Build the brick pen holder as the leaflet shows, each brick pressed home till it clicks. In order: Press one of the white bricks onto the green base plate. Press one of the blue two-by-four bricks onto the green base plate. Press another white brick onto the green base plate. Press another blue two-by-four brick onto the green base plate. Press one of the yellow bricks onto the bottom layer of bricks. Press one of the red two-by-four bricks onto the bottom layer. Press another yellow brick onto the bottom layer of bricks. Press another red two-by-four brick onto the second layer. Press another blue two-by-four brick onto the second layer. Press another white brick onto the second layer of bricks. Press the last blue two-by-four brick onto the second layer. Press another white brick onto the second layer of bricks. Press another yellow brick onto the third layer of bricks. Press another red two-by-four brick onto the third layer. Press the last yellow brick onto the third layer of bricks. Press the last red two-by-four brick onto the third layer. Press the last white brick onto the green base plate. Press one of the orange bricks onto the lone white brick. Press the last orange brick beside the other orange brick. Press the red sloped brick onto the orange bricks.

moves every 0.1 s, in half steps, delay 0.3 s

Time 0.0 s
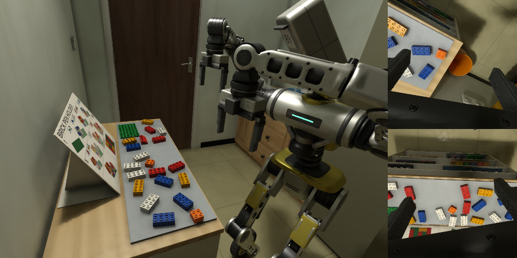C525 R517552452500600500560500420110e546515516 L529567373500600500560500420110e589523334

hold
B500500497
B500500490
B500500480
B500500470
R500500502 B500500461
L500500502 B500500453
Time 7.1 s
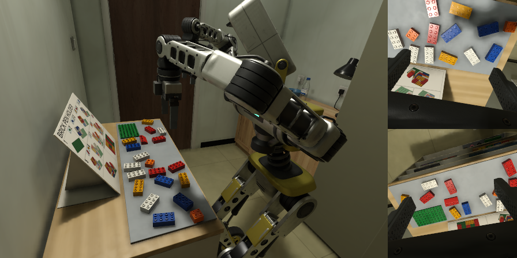C525 R493553480500600500533500406110e540515532 L481567401500600500533500406110e526523346

hold
hold
hold
hold
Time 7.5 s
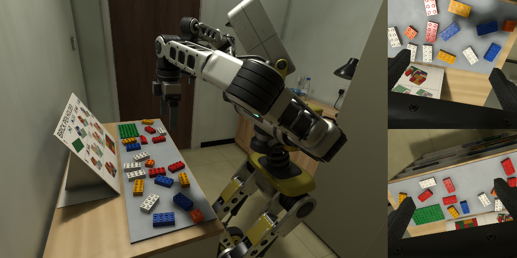C525 R492553479500600500534500406110e538515531 L480567399500600500534500406110e526523345

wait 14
B500500509
B500500525
R500500498 L500500498 B500500543
B500500555
R500500498 L502500498 B500500560
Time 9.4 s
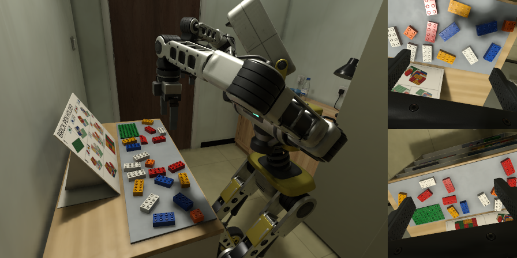C525 R492552479500600500535500406110e537515531 L480567399500600500534500406110e527523344

B500500559
L500500500 B500500550
B500500536
B500500518
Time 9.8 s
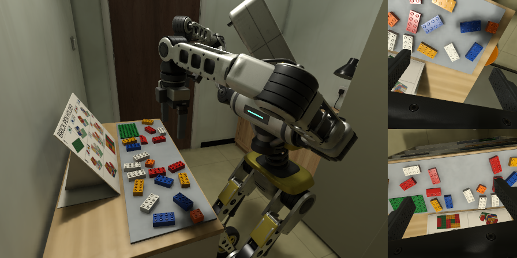C525 R484553464500600500549500413110e521515523 L486567383500600500549500413110e541523337

L498500502
R500500502
R500500502
hold
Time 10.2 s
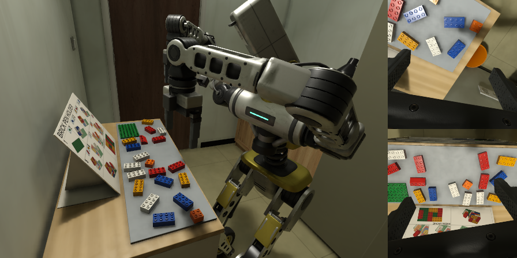C525 R481552453500600500559500419110e510515516 L492567373500600500559500419110e551523333

hold
hold
R498500502500502500500
R493502507498508500500
R487506511494514501500
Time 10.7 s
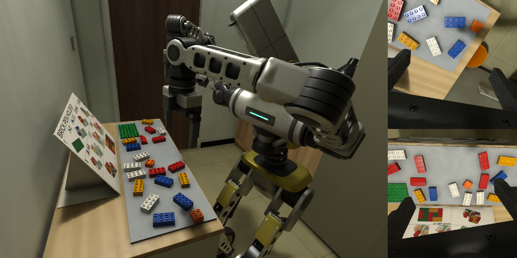C525 R481552453500600500559500419110e511515516 L491567373500600500559500419110e551523334

R484510516492520499500
R478514520492526497500
R472520523492532497500
R470526525490536497500
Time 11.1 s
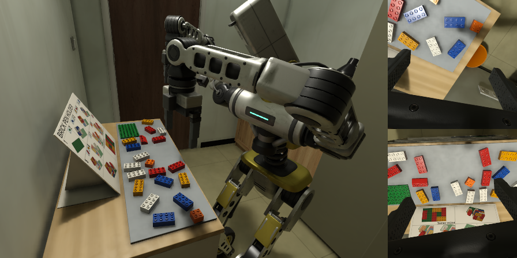C525 R479553455500600497552497415110e511517518 L491567373500600500559500419110e551523334

R466532526489538495500e491550527
R464538524489542491500e482556524
R464546520489544489500e482560522
R465552516491544489500e480562518
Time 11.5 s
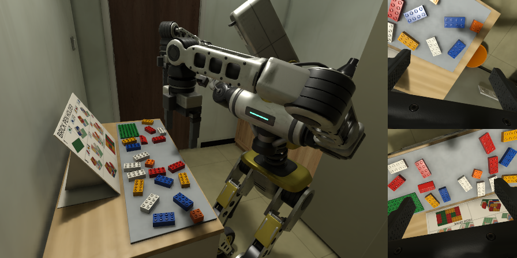C525 R474558459501600490533490406110e510524523 L491567373500600500559500419110e551523334

R467558508493542487500e473562511
R468562497494542485500e468564505
R469566489496540484500e466560498
R470566481501536486500e461560492
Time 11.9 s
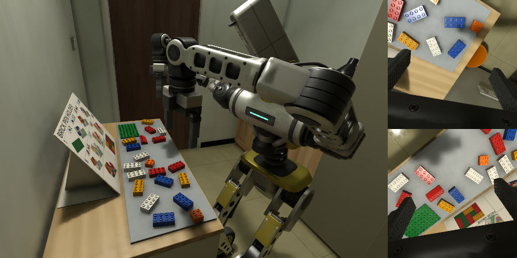C525 R466567464504598481499481402110e506538528 L491567373500600500559500419110e551523334

R473566471503534488500e456556484
R478562462507532487500e453546477
R482558460509530489500e453536471
R481554456511526493500e454532469
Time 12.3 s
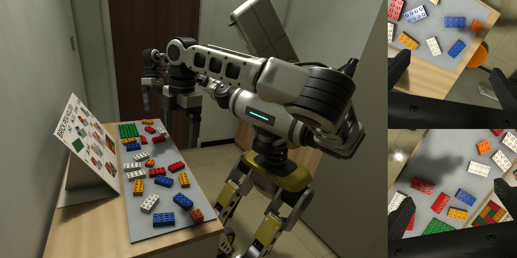C525 R458584461509597476464481409110e498551527 L491567373500600500559500419110e551523334

R483548456512524497500e456526464
R485542457514522499500e460514464 Le500498500
R488536459514520501500e460508462
R485530457517520504500e461500458 Le500500502
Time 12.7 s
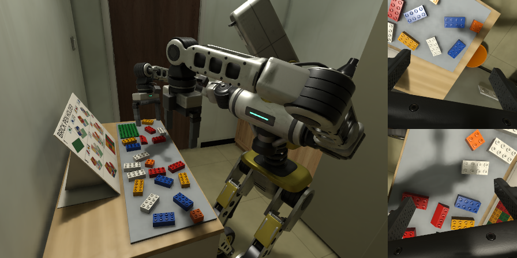C525 R454595453512597480446489416110e488560521 L491567373500600500559500419110e551523334

R488524465515516506500e466496463
R489518473513514509500e475494470
R490516479511512507500e479492472 Le500496500
R490512481509510507500e484490478 Le500500502
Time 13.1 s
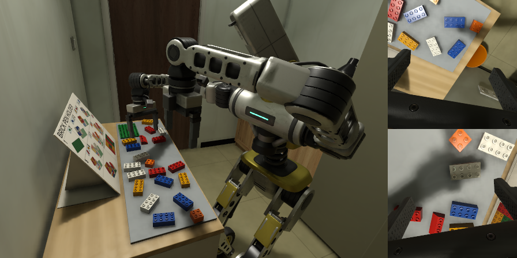C525 R451604442508599490433498426110e479563512 L491568373500600500559500419110e551523334

R493506487507508507500e488494481
R495504490505504506500e493494487
R497502494502502502500
R498500498
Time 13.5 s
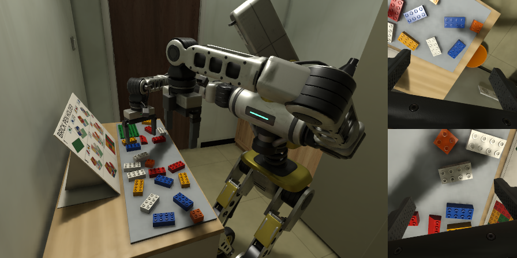C525 R448607438502600498426500432110e474561506 L491568373500600500559500419110e551523334

hold
hold
hold
R500530500500500502466
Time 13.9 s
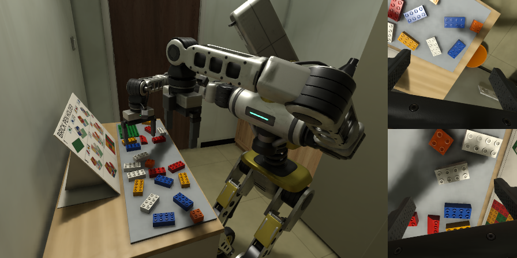C525 R448607437500600500425500434110e473560504 L491567373500600500559500419110e551523334

R500562500
R500572502502500500500
R500564500
R500540500
hold
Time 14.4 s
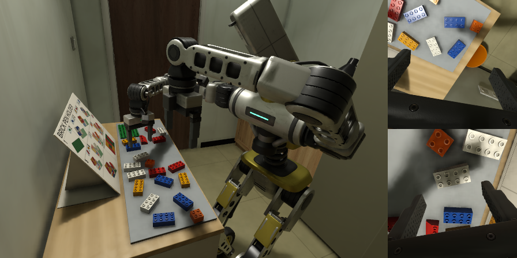C525 R448614437500600500425500434076e473562505 L491567373500600500559500419110e551523334

R500500500
hold
R500502498
R500518498 L505500493500498500500
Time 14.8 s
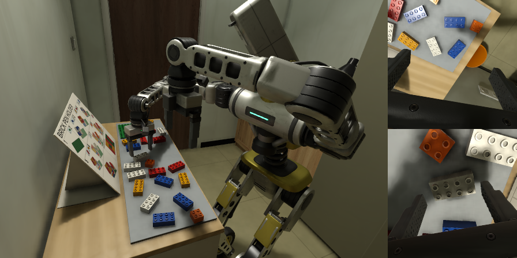C525 R448623437500600501425500434076e473564504 L491567373500600500559500419110e551523334

R500532498 L511500487500494500500
R502530498 L517500474500490500500
R502520500498500500460 L526500465500488500500
R500510502498500500460 L535500454500484500500
R500500502500500500460 L541500445500480500500
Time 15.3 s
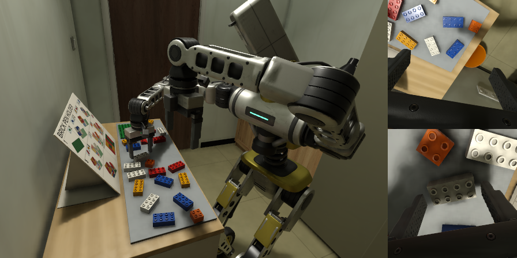C525 R448626437500600501425500434076e473565504 L492567372500600500561500420110e552523333

R498488504500502500490 L546500437500478500500
R495474509500506500490 L551500430500476500500
R487466528500508500490 L557498426500472498500
R477468551500510500500 L558500422500472498500
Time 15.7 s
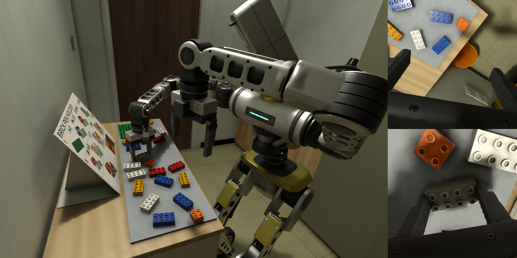C525 R448629437500600500425500434062e473565504 L500568362499600500570501428110e561523324

R469474570500510500500 L560500421500472500500e579508464
R466482578500510500500 L562498419500470500500
R464488582500510500500 L560498419500470498500
R464492582502510500500 L558500422500472498500
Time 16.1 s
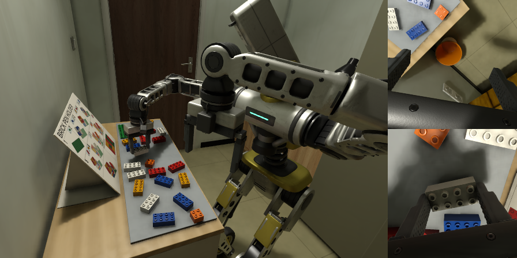C525 R445623443500600500421500438062e476564509 L512568346500600500583500444110e575525314

R464496582502510500500 L557502426500474500500
R465498584500510500500 L553500428500474500500e563518487
R463500584500510502500 L547500435498476498500e554510494
R462502582500510502500 L542500443498478498500e544514495
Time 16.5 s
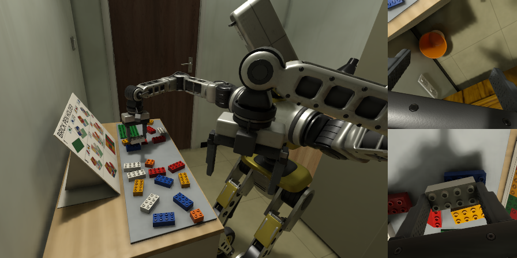C525 R438620459500600499417500444062e483563517 L523567330500600501592501462110e592529307

R464504582500510500500 L537500452500482500500
R464504582502512500500 L530500459500486500500
R464508580502510500500 L521498472500490500500
R466512576500510500500 L512500483500494498500
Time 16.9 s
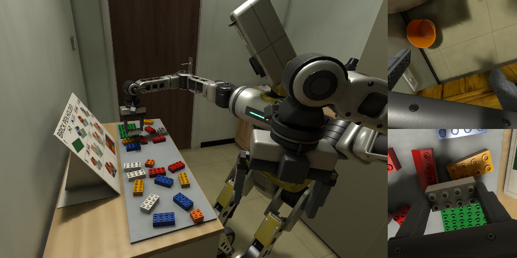C525 R429619479500600499413499451062e488562521 L536568313500600500598500482110e605533305

R472516559500508502500 L505500493
R480518540502506502500
R490516519502504500500 L500500500
R498512504
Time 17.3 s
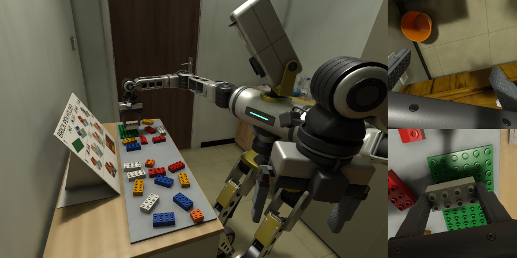C525 R422621495500600500410500457062e489562522 L541567307499600501599501490110e609536304

R502508500
hold
hold
hold
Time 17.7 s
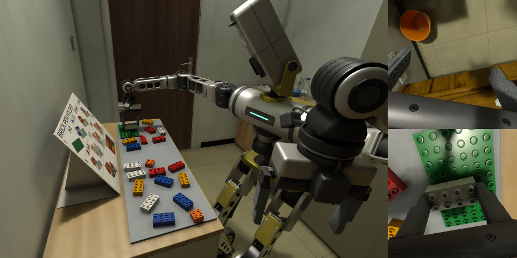C525 R419625503500600500408500461062e488562521 L541567306500600500600500490110e609536304

R498502498
R498506496
R500508498
R500508500
R500512500
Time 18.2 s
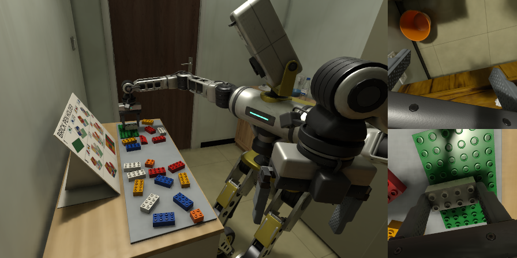C525 R419625503500600500408500461062e488562521 L541567306500600500600500490110e609536304

R500518500
R500528500
R500532500
R500518500
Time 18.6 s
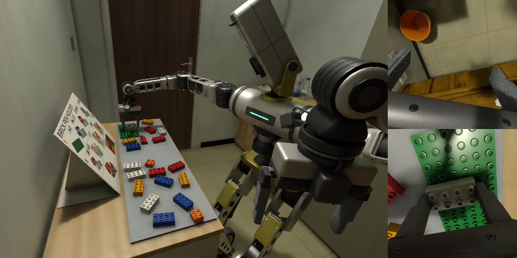C525 R419627502500600500408500461062e488562521 L541567306500600500600500490110e609536304

R500506500
R500504500
hold
hold
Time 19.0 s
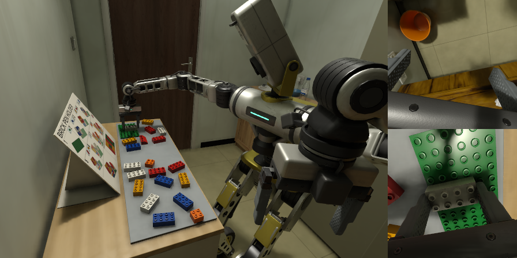C525 R419627502500600500408500461062e488562521 L542568306500600500600500490110e609536304

R500504500500500500510
hold
hold
hold
R500496500
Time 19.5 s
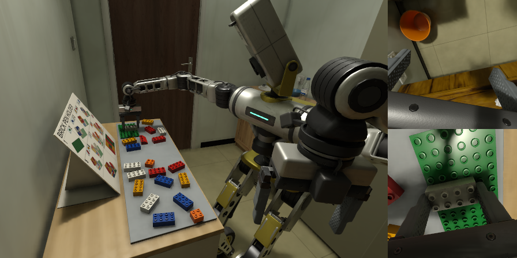C525 R419627502500600500408500461062e488563521 L541567306500600500600500490110e609536304

R500484500
R502470498500498500500
R510462483500494500500
R520460464500490500500
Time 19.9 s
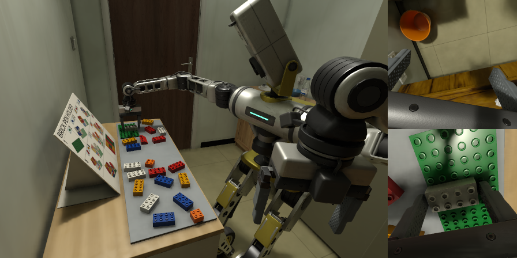C525 R419628502500600500408500461072e488563521 L541567306500600500600500490110e609536304

R532470442500486500500
R542482423500484500471
R549492414500482498500
R551494414500480498500
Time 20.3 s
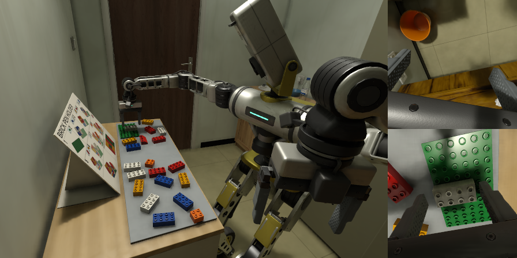C525 R420621500499600500409499458072e489562522 L541567306500600500600500490110e609536304

R549496414500480500500
R549496414500482500500
R549498414500482498500
R549500412498480498500
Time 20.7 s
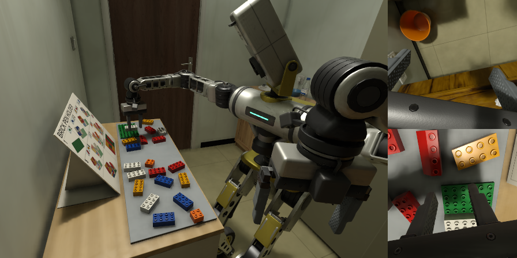C525 R430617483500600500415500447043e490561523 L541567306500600500600500490110e609536304

R549500412498480498500
R549500414500482500500e464498466 Le500500500
R549502414500482500500
R547500415498480500500
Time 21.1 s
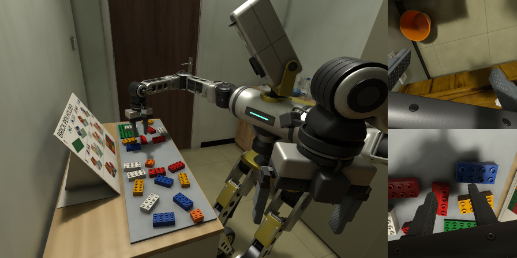C525 R442616461500600500425500433043e486562519 L541567306500600500600500490110e609536304

R549504414500480498500
R549504414500482500500
R549506414498482500500
R547506415498482498500e460498426
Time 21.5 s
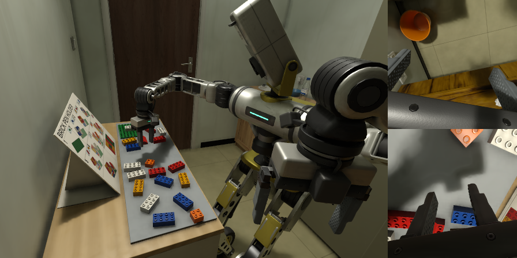C525 R453617442499600500436500423043e477562510 L541567306500600500600500490110e609536304

R547508415500480498500
R547508415500480500500
R548512419500482500500
R543512427498482500500
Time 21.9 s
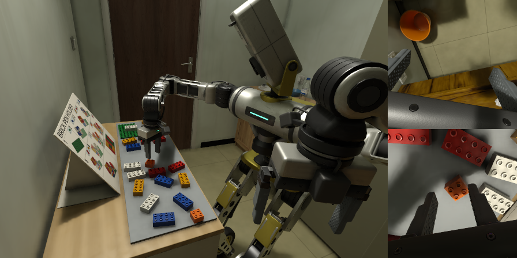C525 R464618423500600500448500415043e468563495 L541567306500600500600500490110e609536304

R532516444498484500500
R522518461500488500500
R510512481
hold
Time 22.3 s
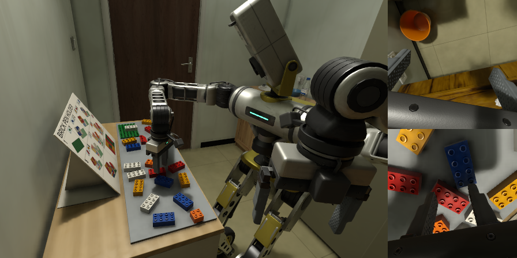C525 R474620405500600500461500408043e462565476 L541567306500600500600500490110e609536304

R500500500
hold
R500502500
R500518500
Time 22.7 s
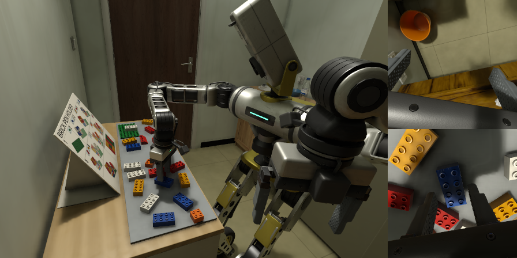C525 R477623400500600500466500406043e461566470 L541567306500600500600500490110e609536304

R500534500
R500532500
R500520500
R500508500
R500504500
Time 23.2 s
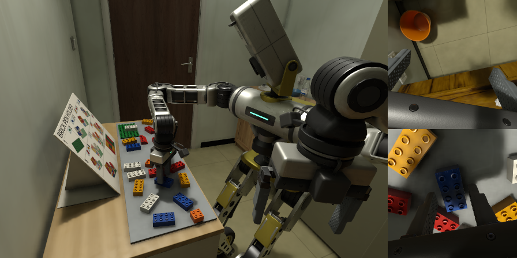C525 R477625400500600500466500406043e461568470 L541567306500600500600500490110e609536304

hold
R500500500500500500460
R500498500500500500460
R500498500500500500460
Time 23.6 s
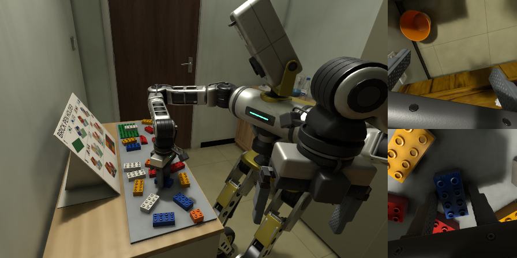C525 R477629400500600500466500406043e461569470 L541567306500600500600500490110e609536304

hold
R500492500
R500478500
R498460502500502500500
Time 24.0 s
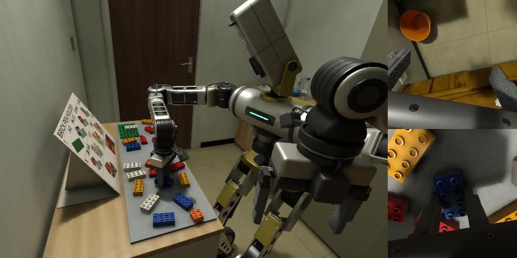C525 R477629400500600500466500406030e461569470 L541567306500600500600500490110e609536304

R495444509500506500500
R485446530500512500500e502468536
R468462562500518500500
R456480583500520500500
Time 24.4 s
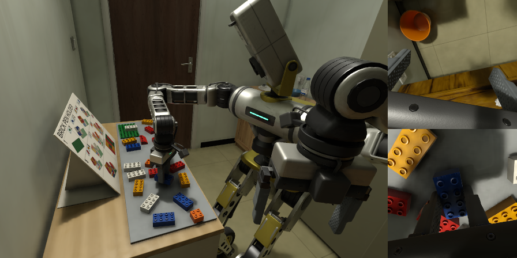C525 R477624400500600500465500406030e461567470 L541567306500600500600500490110e609536304

R451488588500520500500
R451494590500522500500
R451496590502522500500
R453496589502520500500
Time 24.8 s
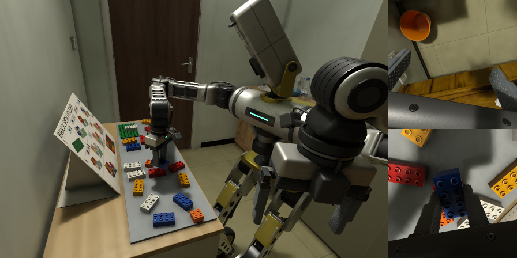C525 R471616412499600499454499411030e463562484 L541567306500600500600500490110e609536304

R453498589500520500500
R451498590500522500500
R451500588500522500500
R451502588502520500500
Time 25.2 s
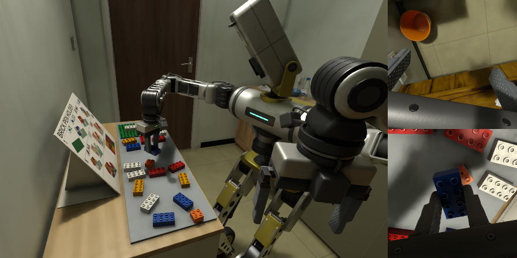C525 R460614432500600500440500420030e472562503 L541567306500600500600500490110e609536304

R451502590502520500500
R451502590500522500500
R453504587500522502500
R453506587502520502500
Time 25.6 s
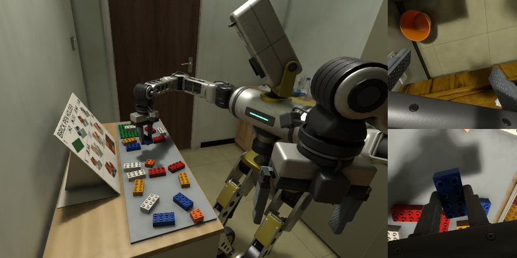C525 R451614449500600499429500429030e482562516 L541567306500600500600500490110e609536304

R451506590502520500500
R453508585500520500500
R456512581500522502500
R465514566500520502500
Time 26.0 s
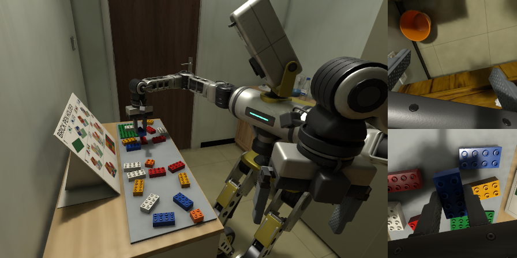C525 R439615471500600500418500443030e490562523 L541567306500600500600500490110e609536304

R475516549500516500500
R485518528502510500500
R493514511
R498508502
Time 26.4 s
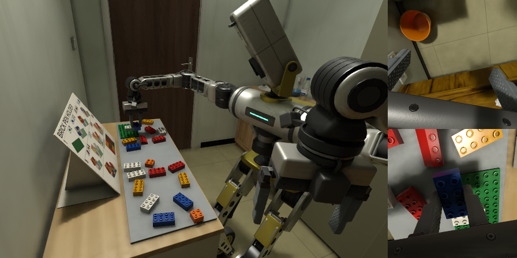C525 R430617488500600499410500456030e492562525 L541567306500600500600500490110e609536304

R500506498
hold
hold
hold
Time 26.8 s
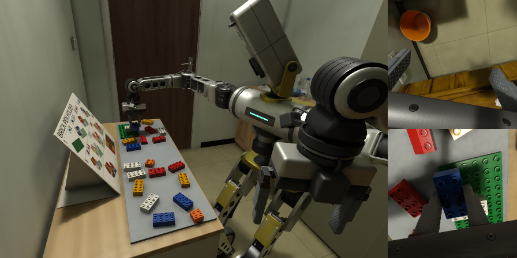C525 R427621493500600500408500461030e492562524 L541567306500600500600500490110e609536304

R500512500
R500524500
R500524502
R498518502
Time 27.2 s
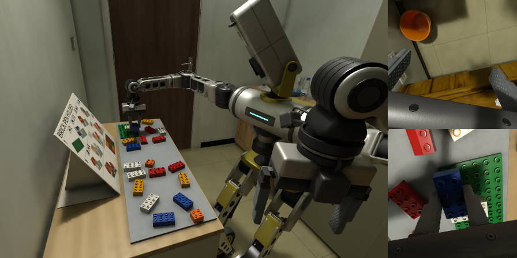C525 R427621493500600500408500461030e492562524 L541567306500600500600500490110e609536304

R498512502
R500510500
R500514500
R500518500
